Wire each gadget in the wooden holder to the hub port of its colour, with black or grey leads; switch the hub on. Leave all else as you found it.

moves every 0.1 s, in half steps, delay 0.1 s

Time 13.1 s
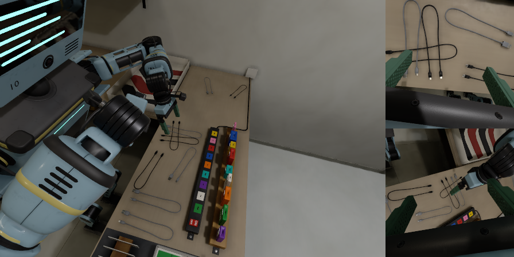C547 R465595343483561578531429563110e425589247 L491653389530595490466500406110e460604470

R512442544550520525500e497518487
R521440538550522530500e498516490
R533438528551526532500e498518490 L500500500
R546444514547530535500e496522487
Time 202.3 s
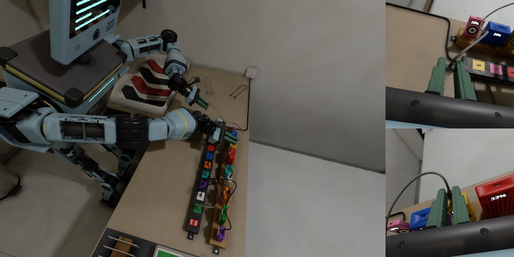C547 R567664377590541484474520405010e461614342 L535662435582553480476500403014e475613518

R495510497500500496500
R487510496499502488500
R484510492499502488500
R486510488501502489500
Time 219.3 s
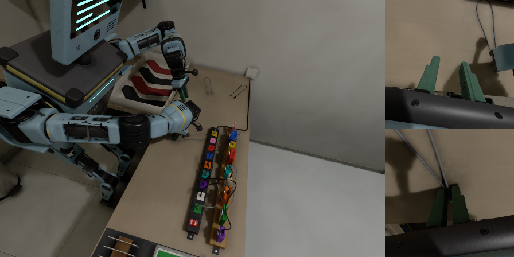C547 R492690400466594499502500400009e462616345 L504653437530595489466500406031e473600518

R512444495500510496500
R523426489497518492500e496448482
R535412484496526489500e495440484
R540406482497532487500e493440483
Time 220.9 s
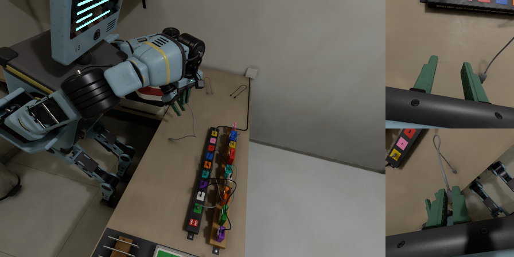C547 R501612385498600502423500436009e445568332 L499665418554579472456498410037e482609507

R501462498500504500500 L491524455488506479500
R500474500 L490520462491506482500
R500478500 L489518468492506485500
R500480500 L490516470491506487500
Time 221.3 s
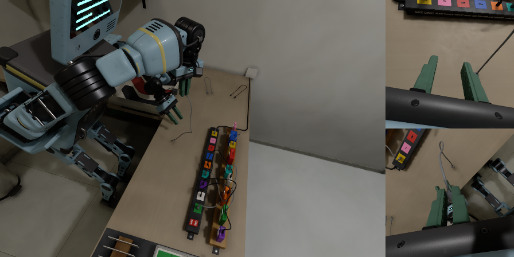C547 R501604384499600502421500439009e444566334 L497670409564568464452498412037e486616499

R500480500 L490516470493504487500
R500480500 L490516470494504486500
R500482500 L492516471494506486500
R502484501 L492516471494506486500
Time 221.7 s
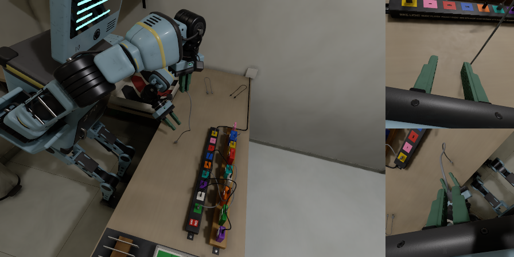C547 R501600384499600502421500439009e444565336 L495673402569559458449498414037e488623493

R500490500 L491516473493504487500
R500504500 L491514473493504487500
R500516500 L494512477495504488500
R500524500e500502491 L495512479496502491500
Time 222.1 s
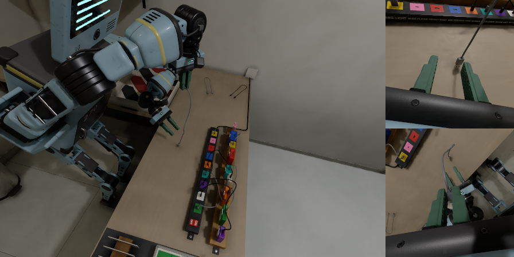C547 R501599385499600502421500439009e444565336 L493677396573550453446500416037e489629487

R500528500e498502490 L494510481496502491500
R500522500 L494508486495502493500
R500514500 L496506489497502496500
L500502496499502497500
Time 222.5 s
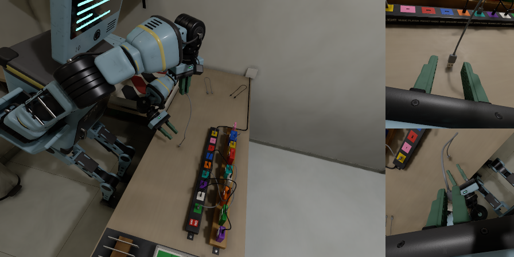C547 R501604384499600502421500439009e444566334 L492679393575544450445500417037e489633483

hold
hold
hold
hold
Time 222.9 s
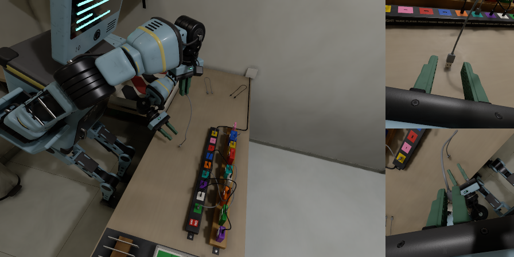C547 R501604385499600502421500439009e444566334 L492679393575543450444500417037e489633483

L503502495508494506500
L505506489516486513500
L508508484526478520500e512484437
L510510480532472525500e511480420
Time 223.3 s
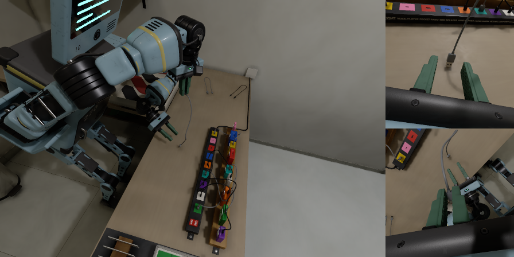C547 R501604385499600502421500439009e444566334 L493680391575552459450504414037e490632475

L511510479536470527500
L510512480534472526500
L514514485526480520500
L519518489516488513500
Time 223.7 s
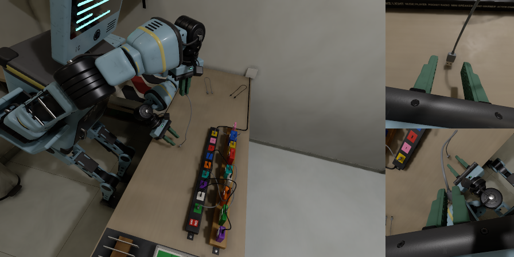C547 R501604384499600502421500439009e444566334 L496682386568572489467518408037e491630460

L523522494
L524522496
L517516497
L510508498
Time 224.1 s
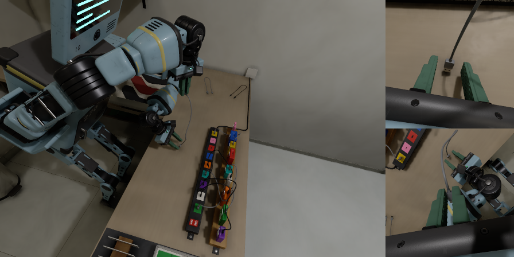C547 R501604385499600502421500439009e444566334 L501687385566575495469521407037e491631458

hold
L502500501500500500463
hold
hold
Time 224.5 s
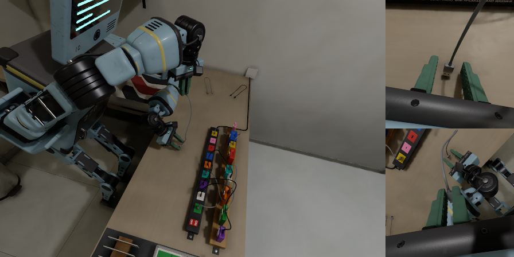C547 R501604385499600502421500439009e444566334 L502687385566575495469521407022e491631459

L500500500
hold
hold
R505508498496498496500 L504490504498500499500
R511518496494494490500 L508478511496500498500
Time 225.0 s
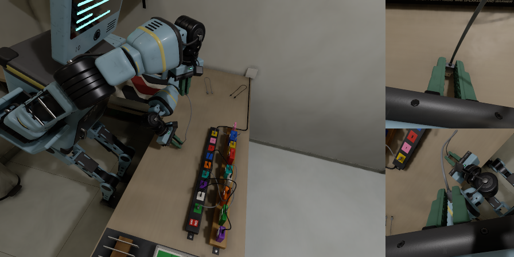C547 R501605384499600501421500439009e444566334 L502687385566575495469521407014e491631459

R519530494488490483500 L517460520496500496500
R525542490485488477500 L523446525493498492500
R532550489481484470500e505512480 L530444533491498491500
R538554488479482467500e511522479 L536450540490500488500
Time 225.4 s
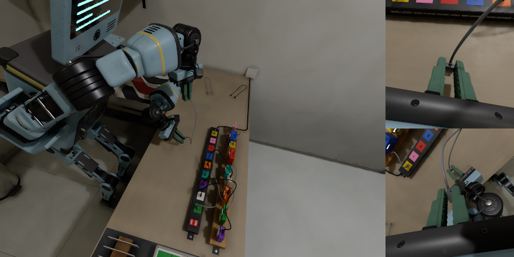C547 R505612383514599492427505432009e445567332 L506677390569572492470518406014e492625468

R542556488476482463500e510522480 L542462546488500487500
R542558488473480460500 L547474553488498487500
R544560488472478457500 L552480557488498485500
R545560487473480460500 L550484556488498485500
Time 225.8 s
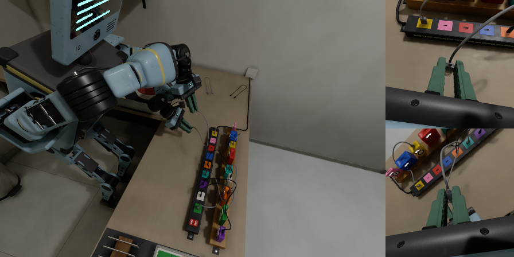C547 R515625380544587478440511421009e447571329 L516670401576564487473513405014e490622484

R545560487473480460500 L548484556487498487500
R546560489472478457500 L546484555487498487500
R545562491472476457500e525540508 L537484546488500487500
R543566490471478459500e531554509 L531482536488500487500
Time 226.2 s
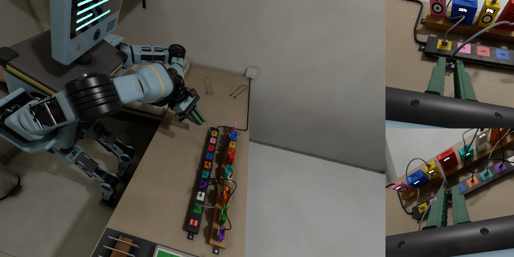C547 R525638378572564472457510410009e450576331 L526666413582554482475506403014e486622499

R540566491473480460500 L527484527490498488500
R537562494477480461500 L521486522492498489500
R528548498481484470500e522556509 L512488515493500492500
R516528499488490480500e516550495 L507492508496500496500
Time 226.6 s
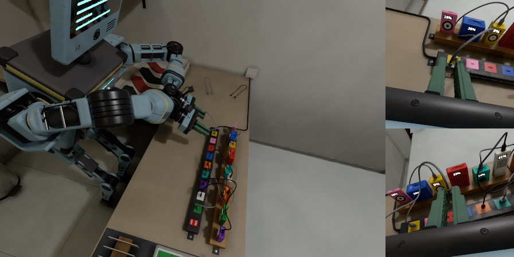C547 R533653376590535475472502404009e456589335 L531662418586546479476501403014e483623506

R507512499494494490500e508528493 L504494504
R503502499e501506494
Re501504498
L500502500
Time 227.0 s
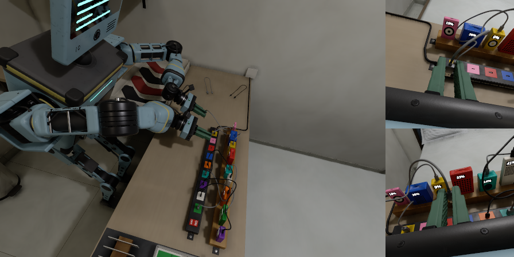C547 R534655376593528477476500403009e457593333 L531662419587544478476500403014e482622506

hold
hold
hold
R515500492497500501500e503514490
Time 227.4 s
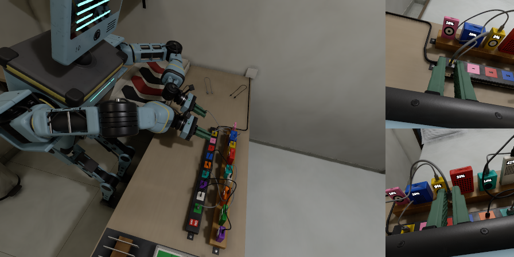C547 R535655376593528477476500403009e457593333 L531662419587544478476500403014e482623506

R531502482493500501500e504526479
R551506470487500500500e505536480
R567508460481500502500e508544484
R572508460481500502500e506550487
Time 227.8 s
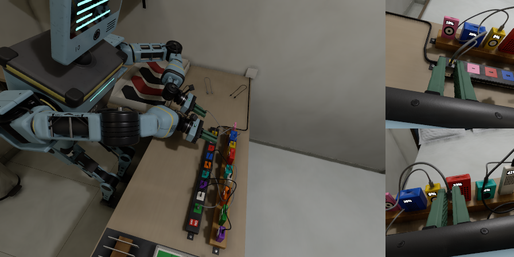C547 R545656370593527474476491403009e459600330 L531662419587544478476500403014e482622506

R570510459483500503500e506542496
R556510468488500501500e507532508
R540512482493500501500e504532504
R524508492e503530499
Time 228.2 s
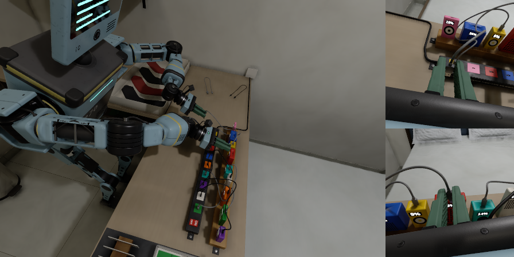C547 R558659363592525471475481405009e460608330 L531662419587544478476500403014e482623506

R513508496e503524499
R511506496
R508508497
R507510499
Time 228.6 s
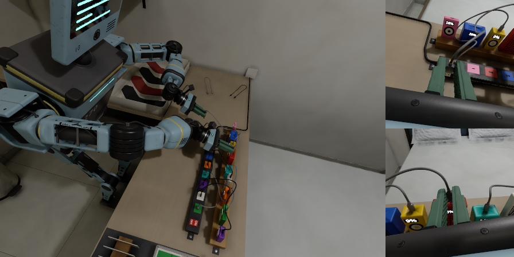C547 R560660362592525471475481405009e460612330 L531662419587544478476500403014e482622506

R507510499
R507510499501500503500
R509510500503500508500
R510510498502498510500
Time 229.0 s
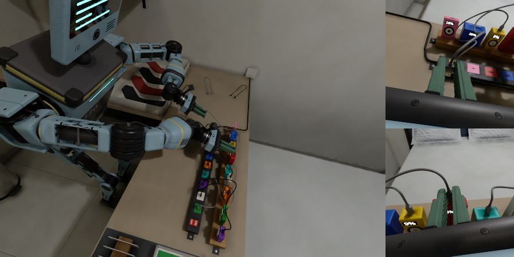C547 R562660362592526471475481405009e460613331 L531662419587544478476500403014e482622506

R513510497502498510500
R513510497503500508500
hold
R501508503498498495500
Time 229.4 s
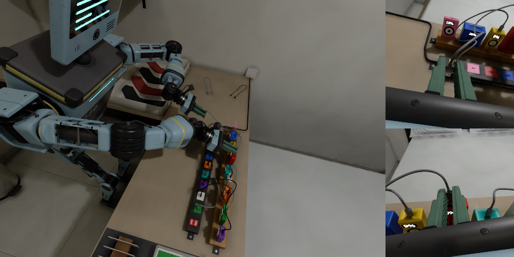C547 R563661361591531471477480405009e460612331 L531662419587544478476500403014e482622506

R493508510495498488500
R490508515493498487500
R491508518494498490500
R497506519495498497500
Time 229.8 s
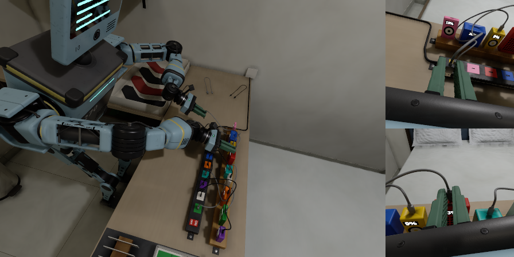C547 R562661363593520471475478406009e461614333 L531662419587544478476500403014e482622506

R502508519495500502500
R503508517494500504500
R500510513
R500510509512498499500
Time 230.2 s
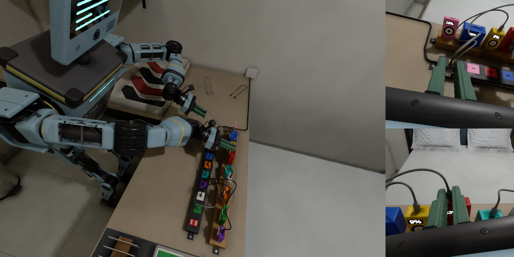C547 R562660365593519469474473407009e461615336 L531662419587544478476500403014e482622506

R499510506524496496500
R497512501527496496500
R497516496527498496500
R496518494523498498500
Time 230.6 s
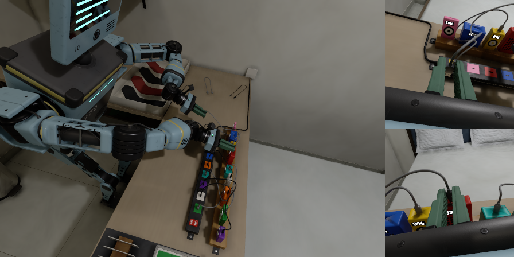C547 R562661364594519473474491404009e460617331 L531662419587544478476500403014e482622506

R496520491518498500500
R496524491513498504500
R498528495510500512500
R501528503508500515500
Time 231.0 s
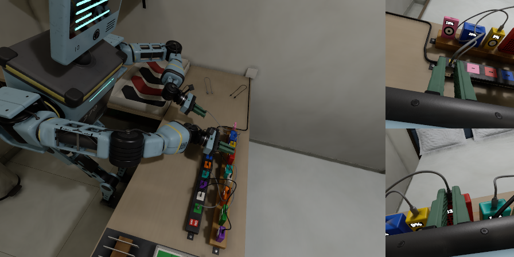C547 R561662362594522475474500403009e460617327 L531662419587544478476500403014e482622506

R501530503506498519500e501492503
Re501494503 L503502499
hold
R498530504499500497500
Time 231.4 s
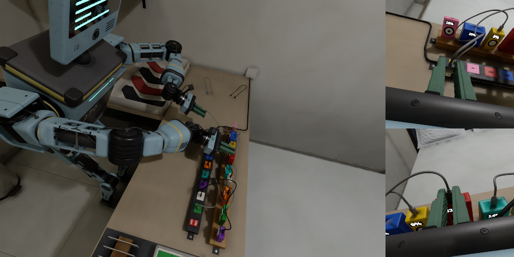C547 R561662362593526475475500403009e460615328 L531661419587544478476500403014e482622506

R497530505496500485500
R497530505496498482500
R498528504496498482500
R500528504497498492500
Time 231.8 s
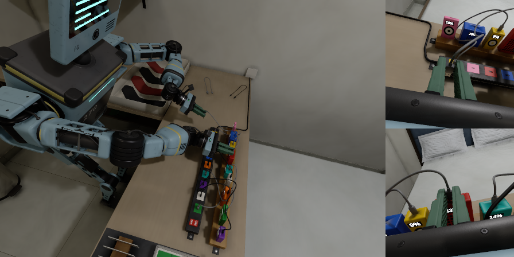C547 R561663362596508474474500403010e460621329 L531661419587544478476500403014e482622506

hold
hold
R501522503502498505500
R501516503503500504517
R500510500501500503500
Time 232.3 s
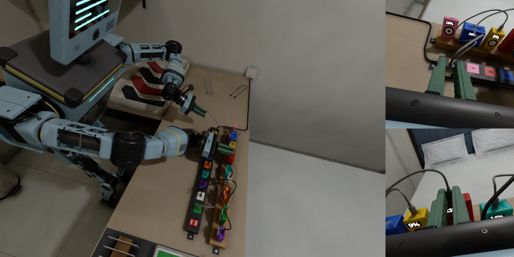C547 R561663362596505474474500403013e460622330 L531662419587544478476500403014e482622506

R501502498499500502500
R496498498
R491496500
R480492504
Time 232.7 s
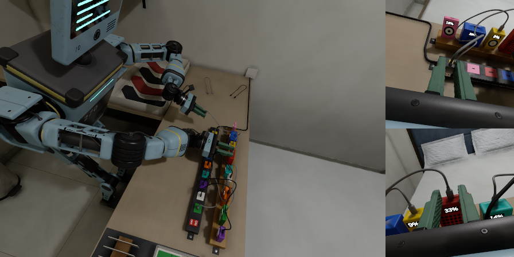C547 R560663362596506474474500403026e460621329 L531662419587544478476500403014e482622506

R467488508
R450482506
R435480501e492468467
R422478494e488464461
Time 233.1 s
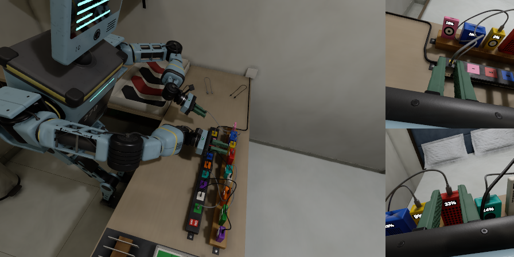C547 R549659363596506474474500403026e459616323 L531662419587544478476500403014e482622506

R412478487501500503500e484464452 L499502497
R410482475503500513500e475458438 L499506493
R412488465505498525500e466456429 L497506487
R413492454508498538500e454446419 L496510480
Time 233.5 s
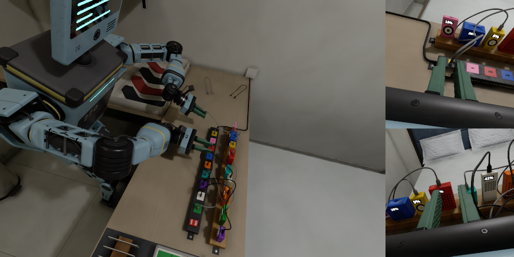C547 R530655358596516475475500403026e453607310 L531662418587544478476500403014e483623505

R412500447510498547500e440442414 L496516478e508508488
R413498445512496553500 L496514476e511506474
R411502446512496555500 L496514473e513508471
R409502445512496555500 L494520468e513514464
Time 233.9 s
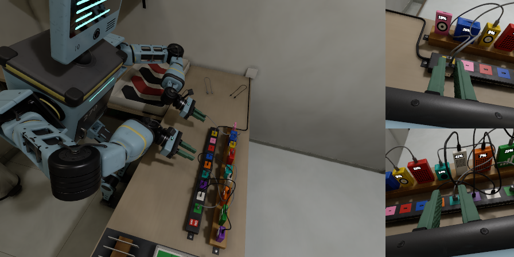C547 R511655346583552481479498402026e439595292 L530666412587544478476500403014e485625499

R409498445512496553500 L494520463e513516462
R408498447512496553500 L493528456e513520453
R407496449512496555500 L492530449498500499500e513524444
R411496451512496553500e422506450 L491530446e511524443
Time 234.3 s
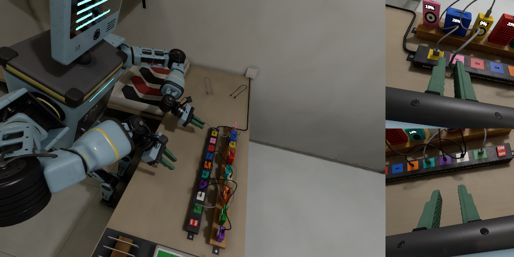C547 R491654335557581488483498402026e420587278 L529671403587544478476500403014e488629489

R416496453512496548500e431522454 L491530451
R436496463508496538500 L495522462
R460496478505498525500 L495516475
R480498490503500513500
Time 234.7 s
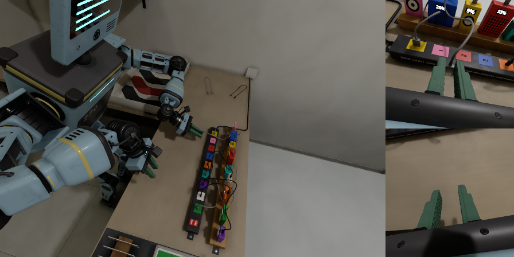C547 R477653327533594495486500401026e409591271 L528676394587544478476500403014e490633480

hold
L500500500
hold
R500500500
L503500499
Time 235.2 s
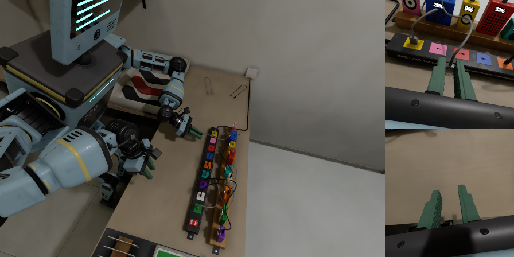C547 R476653326532595495486500401026e409591271 L528676394587544478476500403014e490633480

L512500490506500501500
L522502478511498501500
L536504464517498502500
L546504458521498504500
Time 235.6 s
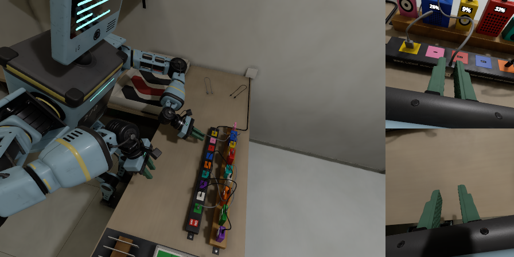C547 R476653326532595495486500401026e409591271 L533677390587546483477507403014e491632473

L542506465516498504500
L534510477509498500500
L521508488
L512508495
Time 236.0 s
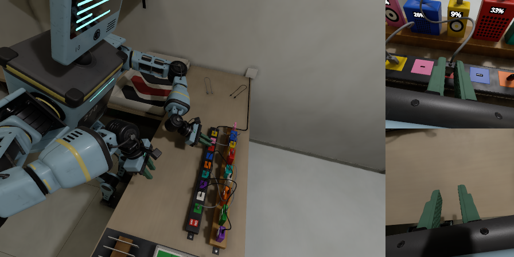C547 R476653326532595495486500401026e409591271 L540679384587548488478515404014e491632464

L509508500
L507510499
L507508499
L505510498
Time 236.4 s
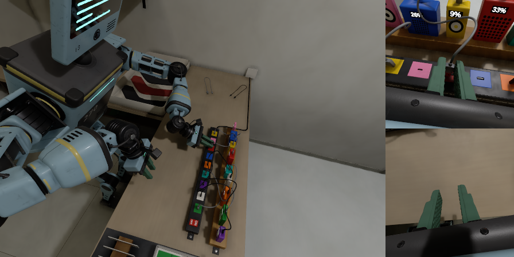C547 R476653326532595495486500401026e409591271 L542680384587548488478515404014e491632464

L508510497
L510510498501500503500
L512510499
L513508497500500500500
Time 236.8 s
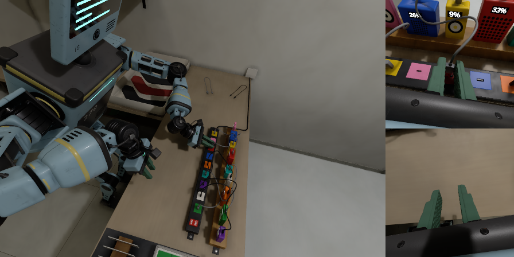C547 R476653326532595495486500401026e409591271 L543680383586549488478515404014e491632463

L510508494499500497500
L503508490498502495500
L497508487497502492500
L495508488496502494500
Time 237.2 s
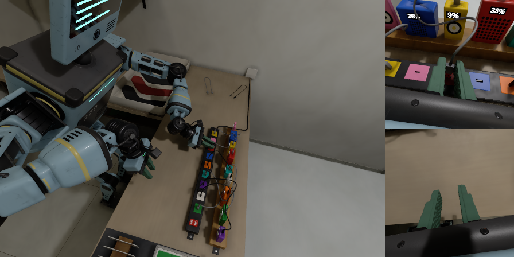C547 R476653327532595495486500401026e409591271 L543680382588545487478516404014e490633462

L494510495489502499500
L495510497482502504500
L496510500480502508500
L496512500482502509500
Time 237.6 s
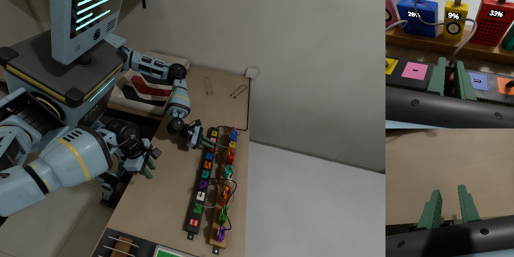C547 R476653327532595495486500401026e409591271 L543680383589543483478506403014e490635465

L496518500487502507500
L496524500e499504502
L496530500502500510500
L497534501504500515500
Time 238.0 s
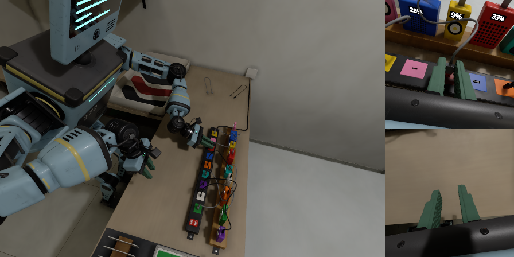C547 R476653326532595495486500401026e409591271 L543681383588543480478500402014e490635467

L497542501505500521500
L497546501506500523500
L498546499
hold
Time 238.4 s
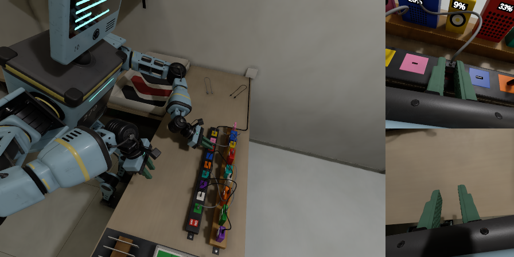C547 R476653326532595495486500401026e409591271 L542684383584551481478500402014e490635467

L500524500500502496500
L500522500496500485500
L498522499493500479500
L498522499495502479500
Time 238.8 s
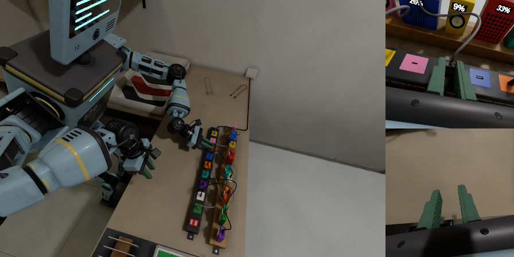C547 R476653326532595495486500401026e409591271 L542684383590539480478500402015e489638467

L498522499497502487500
hold
hold
L498516499
